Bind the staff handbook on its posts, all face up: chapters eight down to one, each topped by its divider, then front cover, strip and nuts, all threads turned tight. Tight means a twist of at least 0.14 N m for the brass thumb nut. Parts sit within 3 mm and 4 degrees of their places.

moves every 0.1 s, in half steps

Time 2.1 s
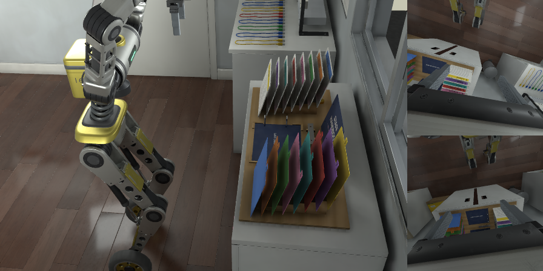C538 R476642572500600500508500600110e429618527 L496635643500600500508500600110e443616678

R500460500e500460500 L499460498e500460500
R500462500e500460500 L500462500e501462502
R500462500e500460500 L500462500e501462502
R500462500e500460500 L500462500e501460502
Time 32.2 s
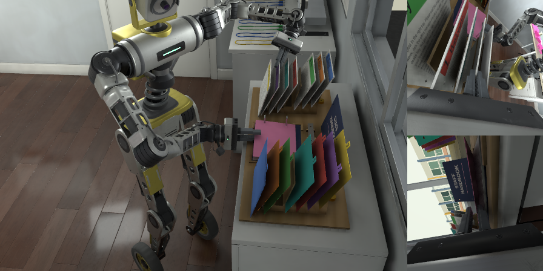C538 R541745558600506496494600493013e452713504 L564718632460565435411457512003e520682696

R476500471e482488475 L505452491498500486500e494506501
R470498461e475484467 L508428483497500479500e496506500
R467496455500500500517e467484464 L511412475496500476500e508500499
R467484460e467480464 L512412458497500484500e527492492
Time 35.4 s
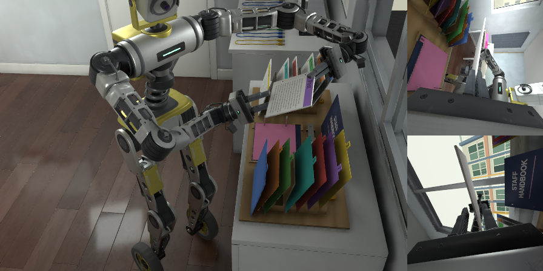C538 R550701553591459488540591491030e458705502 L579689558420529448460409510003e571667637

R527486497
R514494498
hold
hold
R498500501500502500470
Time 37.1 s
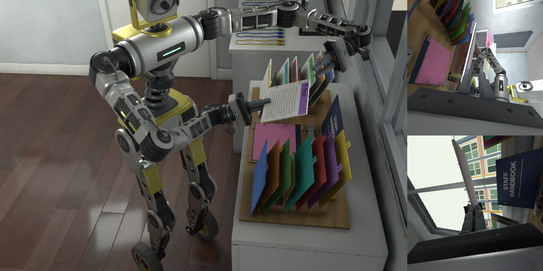C538 R548708553595469490530595492003e457705502 L585686566421534448455411510017e571666637

R478568505499494533500 L489492564502504471500
R479568503500494535500 L474496564503504466500
R477568503501494532500 L467498565502504464500
R479566503500494530500e486496489 L467498565501504462500
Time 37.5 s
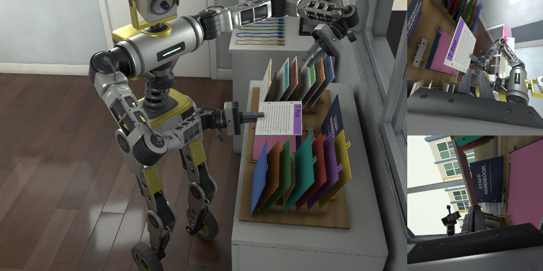C538 R543721554599492494508599493003e452706498 L580685578430551451437423510017e566664655

R483552501501496526500e493492490 L467496565504504463500
R490534502501496517500 L470496561503504466500
R495518502500498509500 L476498550501504473500
L484498533503504481500
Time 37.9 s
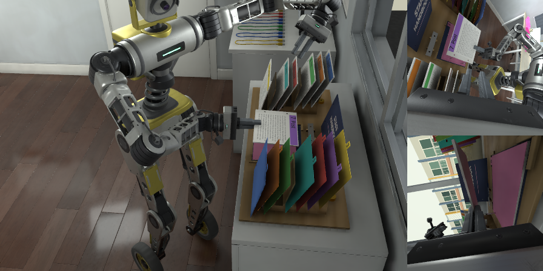C538 R541730555600506496493600493003e451705497 L573685592445569453418443511017e558665670

L492498517502502490500
L498500505
hold
hold
R503510512 L504502474496500500497
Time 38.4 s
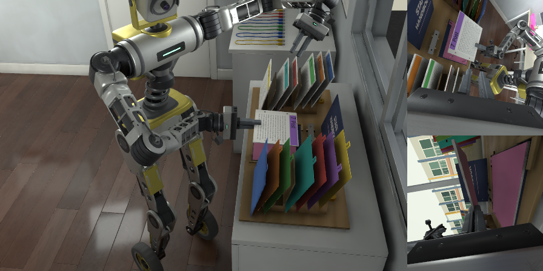C538 R541730554600506496494600493003e451705497 L572685594447571454417445511017e557666672

R504520524 L510506448492498497500
R504522520 L515508421489496494500
R501522506 L518510402488494492500
R500520500 L519510395485494491500e528482448
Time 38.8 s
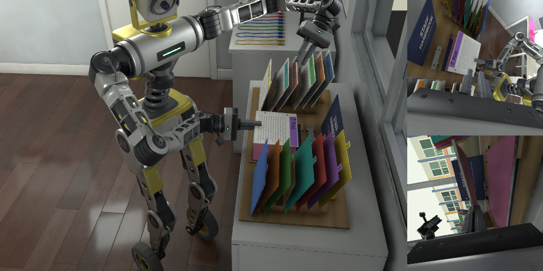C538 R541734558600506496494600493003e453709501 L575686577451569447415450513014e562664664

R500516500 L521510394485494491500
R500510500 L523508394485492491500
L522510392483492492500
L521510394483492492500
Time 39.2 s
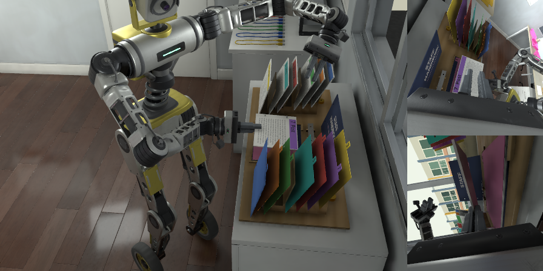C538 R542737558600506496494600493003e452710501 L580688554458566437411457515014e568661650

L521510394485492491500
L523510394485494491500
L522510392485494491500e512500423
L521508394483492492500e508502424
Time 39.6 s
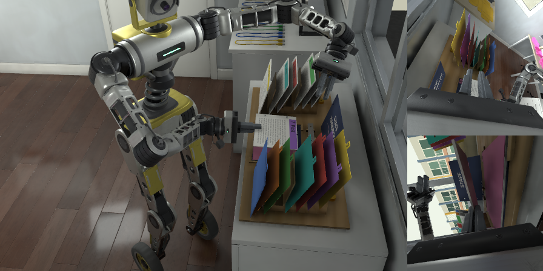C538 R541737558600506496494600493003e452710501 L584690533463561430408463515014e571661633

L521508394483492490500e504506420
L521510394485492491500e498514416
R500498500 L521510399485494491500e492516414
Re504494498 L517506420488494492500e491514430
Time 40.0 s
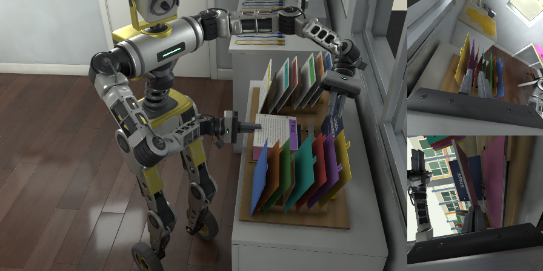C538 R542737558600506496494600493003e452710501 L588692510471555422406470514014e571664615

L513502444491494495500
L508502473
L503502492
L502498499
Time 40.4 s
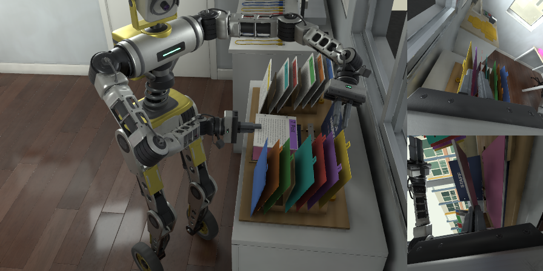C538 R542737558600506496494600493003e453709501 L591693500474551418404474513014e570665608

hold
R500502500 L500502500
R500516500 L498512501501500508500
R500530500 L494524501503500516500
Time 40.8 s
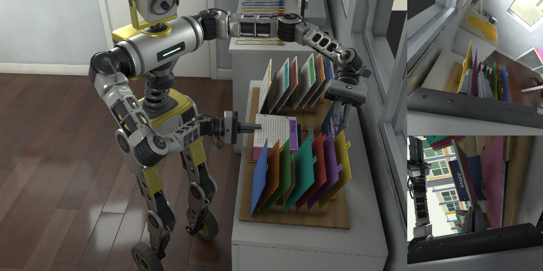C538 R542738558600506496494600493003e452710502 L590694500473551418405471513014e570666607

R500536500 L492536501503500523500
R500532500 L487542501503500527500
R498520501 L486542502503500521500
L484540503500500511500
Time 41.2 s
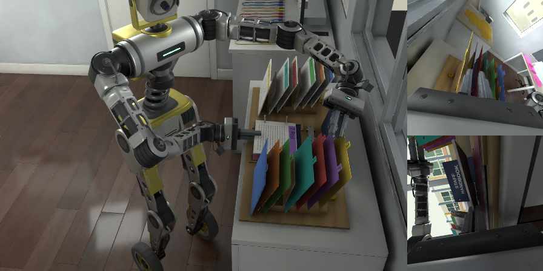C538 R541745558600506496494600493003e452713504 L588703500465548419411455512014e569672605

L484536503
R500498500 L486532502
L490518502
hold
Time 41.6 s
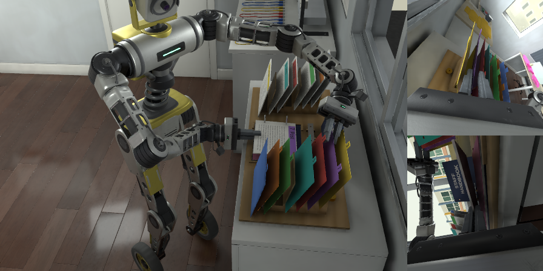C538 R541745558600506496494600493003e452713504 L585709500464547419412454512014e569676607

hold
R500500500500500500510 L500500500500500500486
hold
hold
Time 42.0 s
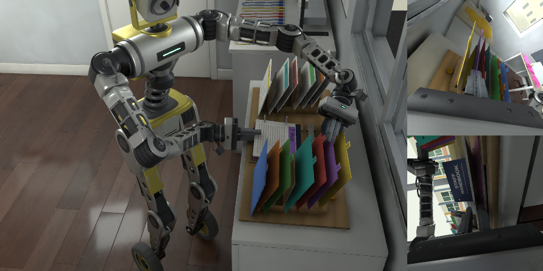C538 R541745558600506496493600493013e452713504 L585710501465547419412454512001e569676607

hold
R497500497 L497494499500500500500
R487498486 L503476501499500494500
R476498471e481488476 L507450506498502486500
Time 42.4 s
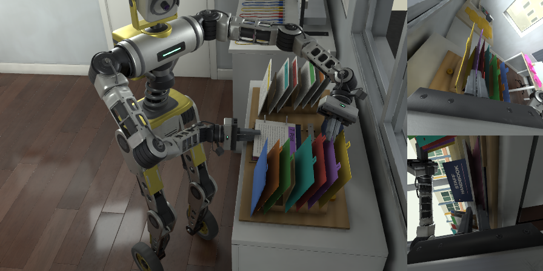C538 R540744557600506496493600493013e450713502 L585707500466548419411457512001e570674608

R470498461e473482468 L512426512498502477500
R467496455500500500517e467482464 L518410521497500473500
R465484461e465480465 L523408538496500482500
R470468472499500498500e471476469 L527416551499500492500
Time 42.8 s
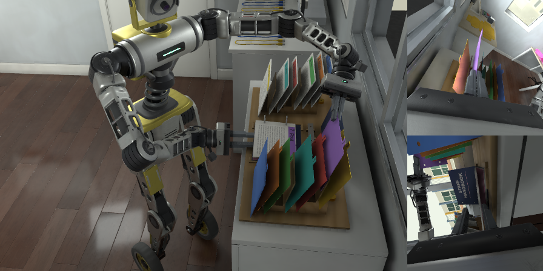C538 R533743548600506496493600493030e443709495 L589689506474551418405472513001e571664615

R483446486499502494500e483478477 L530420559
R497428499501502487500e499482487 L530420563
R516422511499504478500e514494502 L529424566
R529424516499506472500e528506518 L524432564500500504500
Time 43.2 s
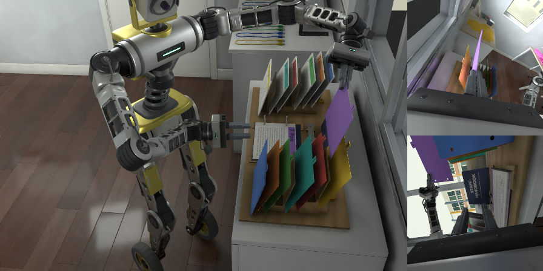C538 R532728547600496495503600492030e443705492 L596671519474551418404474514001e571657624

R532428519499506468500e535510524 L511460559501502513500
R533428520501506467500e538510527 L497490554504504520500
R530430519499506468500e537510530 L484514548506504528500
R528434518500506470500e536504528 L473530547506504534500
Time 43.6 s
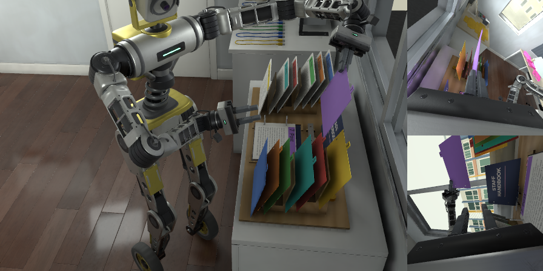C538 R539712551596472490527596491030e451707498 L596668532465549420410460514001e571657631

R522448514500504476500 L470538546507504536500
R516464511499502483500 L472540545507504536500
R507482506 L472538545507504536500
L471536548507504536500
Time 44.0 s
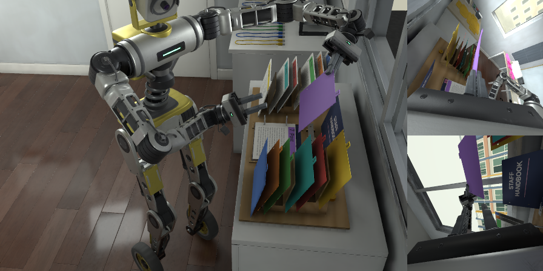C538 R543704553591460488539591490030e455707501 L590675541452543423423438514001e571662639

L471536548507504536500
L473536547507504536500
L475536546507506536500
L476534544507506536500
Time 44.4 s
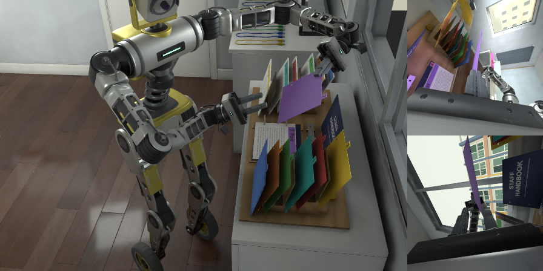C538 R543704554591460488539592490030e455707501 L583684553438530427446416512001e569668647

L479528536504504529500
L485520524502502519500
L492510512502502510500
hold
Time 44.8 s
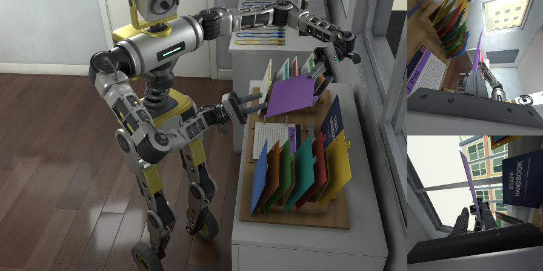C538 R543704554591460488539592490030e455707501 L579688559432521429461409510001e568670650

hold
R521492497 L500500500
R539482494
R543480494
